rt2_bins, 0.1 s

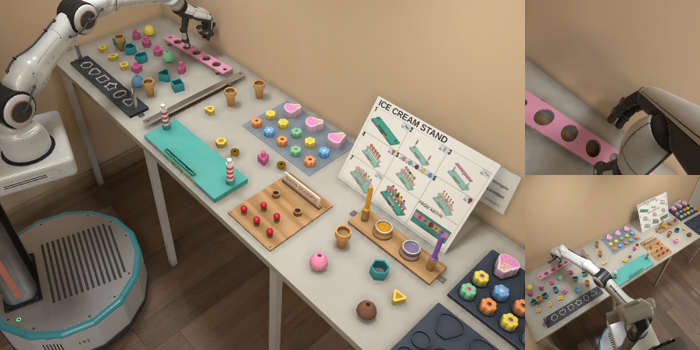R 811 423 87, 1 0 -100, 95 32 1, 78, tips 21 17 177, 33 116 178, 9 116 178, -14 57 94, -30 55 85. Base. Camera 219 -1466 1204, 31 64 -70, 90 -43 0

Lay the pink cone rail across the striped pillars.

0 127 129 122 128 128 128 127 128 128 128 128 128 128 128 128 128 128 128 128 128 128 128 128 128 128
